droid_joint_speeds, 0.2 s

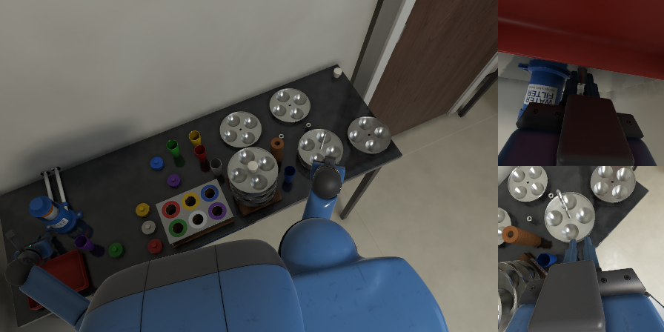R joints 46 -4 143 0 -99 -4, 354 -498 161, 45 -46 -76, -67 -74 5, 14. L joints 30 18 87 24 -71 144, 626 432 23, 66 -6 -75, 9 100 -1, 17. Torso joints 678. Base. Camera 9 -62 1234, 39 -18 -90, -47 -88 -3

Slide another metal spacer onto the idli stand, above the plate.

[0.01, 0.00, 0.00, 0.01, 0.00, -0.01, 0.85, 0.02, -0.06, 0.51, -0.05, -0.42, 0.18, 1.00, 0.000, 0.000, 0.000, 0.00]
